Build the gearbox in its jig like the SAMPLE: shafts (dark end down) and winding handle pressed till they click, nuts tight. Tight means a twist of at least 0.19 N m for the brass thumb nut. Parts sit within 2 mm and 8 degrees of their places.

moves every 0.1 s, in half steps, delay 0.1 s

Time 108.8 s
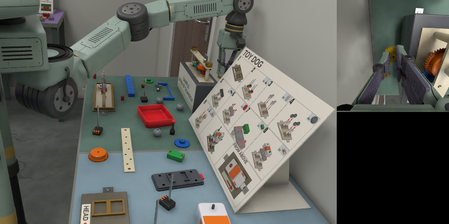C527 R561589513495600499403495476011e478549493

R491448476502492500500
R487448467502486500500
R486446459500482500500
R482450453500480500500
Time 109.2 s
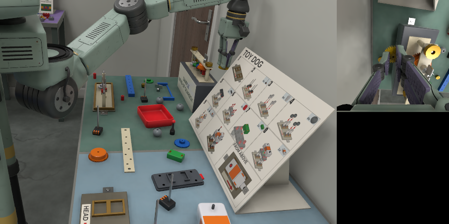C527 R558577506496600500406496467011e475543491

R478454447500476500500
R473462441500472500500
R469472439500468500500
R463480438500464502500e464484506
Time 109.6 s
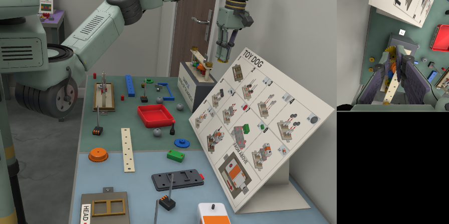C527 R553569494497600500414497448011e469536491

R457488438500460502500e465500516
R449498442500454500500e455504522
R437506441500446500500e447506526
R428512453500442500500e439508527
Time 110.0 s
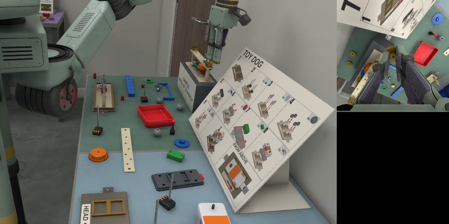C527 R541568480497600501437499422011e459535495

R424518465500438500500e435514529
R421522478498436500500e429518527
R418526490498436500500e419508518
R418526502500436500500e419514518
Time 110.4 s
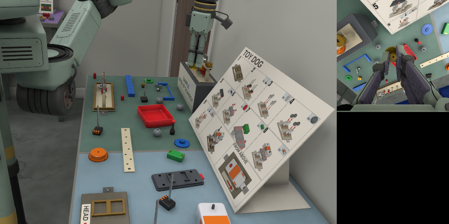C527 R524572475498600500479500402011e443537500

R417526510500436500500e419522518
R419526520500436502500e415518510
R421522524500438502500e421528510
R421520530500436500500e416530506
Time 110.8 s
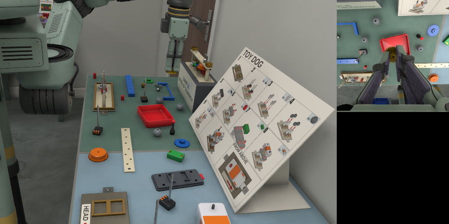C527 R506577478498600500526501404011e424542503

R422518537500436500500e414526498
R424514541500438500500e414518488
R424512543500438500500
R424510545500438500500
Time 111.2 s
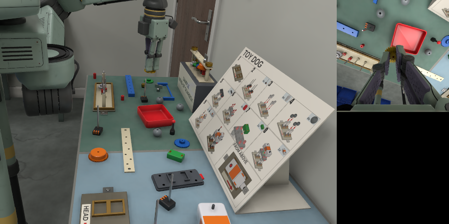C527 R490581487499600500568500427011e405547500

R428508547500438502500
R430508549500440502500
R428508553502438500500
R430510553502440500500e436508461
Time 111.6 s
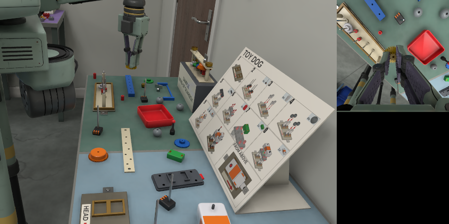C527 R474583498500600500594500466011e387547491

R432514553502440500500e443520469
R433520555500442500500e449518470
R434524553500444502500e453510466
R442534547502450502500e460500462
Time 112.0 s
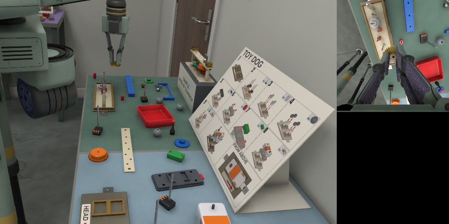C527 R459587509500600499600500510011e375550484

R458540536502462500500e469496467
R477526521502478500500
R492508506
hold
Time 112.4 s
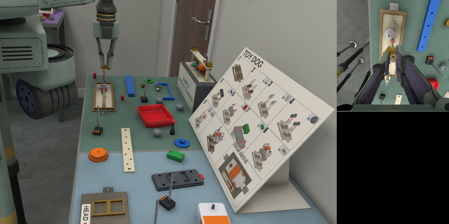C527 R453592514500600500596500528011e371550480

hold
R498520504500498500500
R494540506500494500500
R496540504
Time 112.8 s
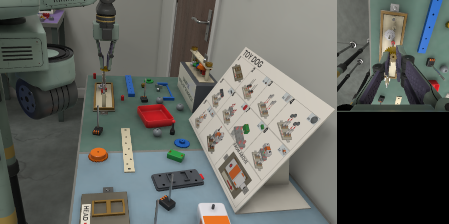C527 R452597515500600500595500530011e370552480

R498526502
R500512500
hold
R500500500
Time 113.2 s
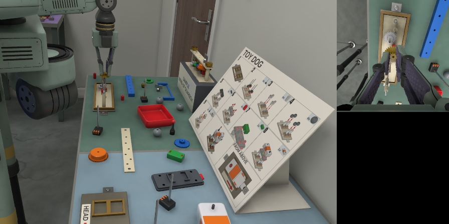C527 R452600515500600500595500531011e370553480

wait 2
R500504500500500494500
R502508500500500490500
R502510500
R500510500
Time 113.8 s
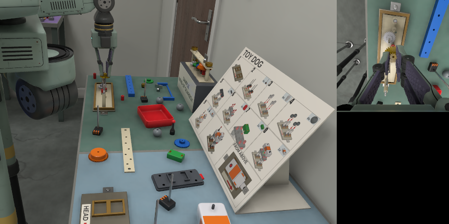C527 R452601515504600501595496531011e368556479

R500512500
R500512500
R500522500
R500532500
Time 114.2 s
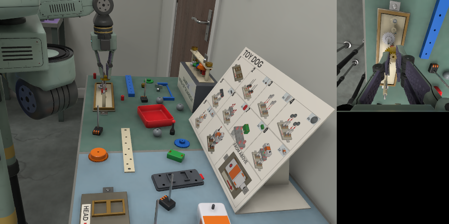C527 R452604515504600501595496531011e367557479

R500532500
R500528500
R500524500
R500518500
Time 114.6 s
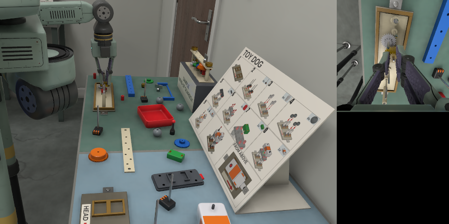C527 R452611515504600501595496531011e367560480

R500510500
hold
hold
R500500500500500500510
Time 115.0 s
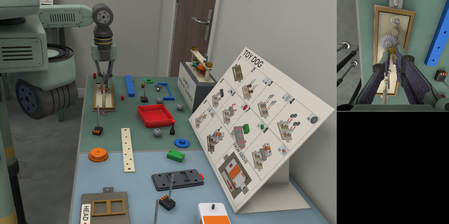C527 R452613515504600501595496531011e367561480

R500500500500500500508
hold
hold
R500488500
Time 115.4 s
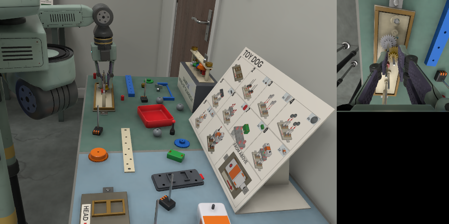C527 R452613515504600501595496531020e367561480

R500468500
R506450496
R516442493500498500500
R539440484500498502510
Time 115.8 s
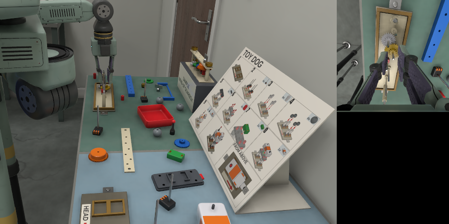C527 R453605514504600501595496531019e368556480

R571438469498500504500e558454537
R596444462498502504500e581474562
R604460467500504504500e591484566
R595472474500504504500e591488558
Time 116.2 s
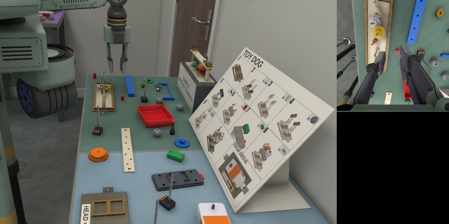C527 R469592508502600500595498530029e385549491

R579476480e580502550
R561482487e558504535
R540490492
R522494495
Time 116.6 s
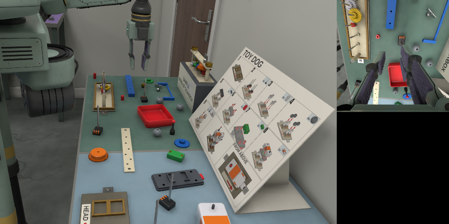C527 R484588505500600500596500529029e397548498

hold
R502500500
hold
hold
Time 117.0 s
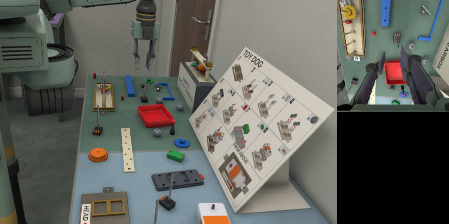C527 R487587504500600500596500529029e399547499

Re502508504
Re505524512
Re507526514
hold
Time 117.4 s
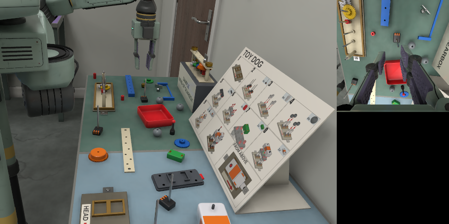C527 R487587504500600500596500529029e400551500

hold
hold
B499501500
B497504500
B495510500
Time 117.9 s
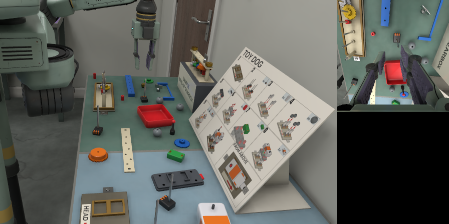C527 R487587504500600500596500529029e399551501

B492517500
B489524500
B486529499
B484534499
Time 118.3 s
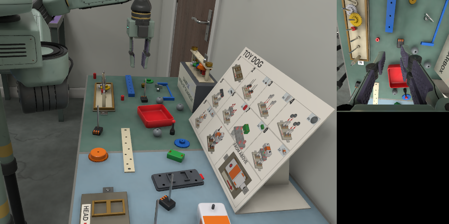C527 R480587510500600500596500529029e391551508

B483537500
B482539500
B481540500
B481540499
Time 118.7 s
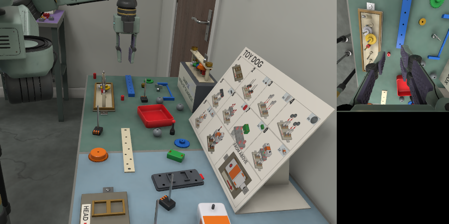C527 R466587521500600500596500529029e377551519

B481540499
B482537500
B483534500
B485531500
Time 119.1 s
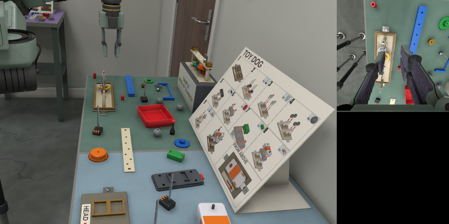C527 R452587533500600500596500529029e363551531

B487527500
B490521500
B493515499
B496508500
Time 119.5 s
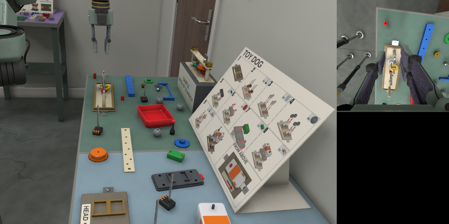C527 R442587540500600500596500529029e355551538

hold
hold
hold
hold
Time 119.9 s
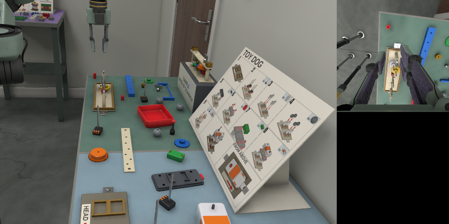C527 R441587541500600500596500529029e354551538

hold
R522506499500498500500
R548514496500496500500
R578524494500496500500
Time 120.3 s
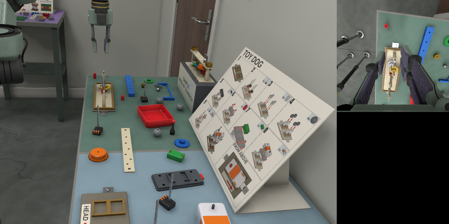C527 R446589541500600500595500530029e359550539

R600530493500494500500
R615534491
R621536491
R612542495502504498500
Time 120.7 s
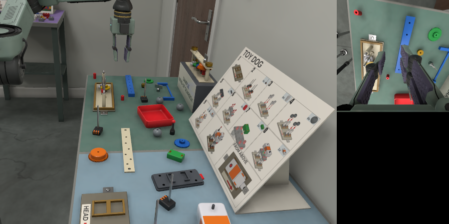C527 R470596539499600500594501533029e381549544

R598550498502508498500e592528510
R572554501500508498500
R550554502500506498500
R526542501
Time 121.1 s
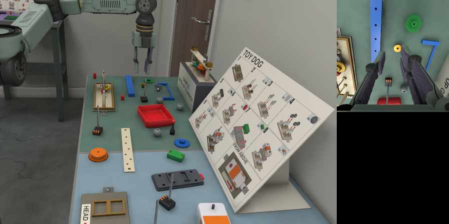C527 R486607539499600500596501528029e397555545

R510530500
R504516500
hold
hold
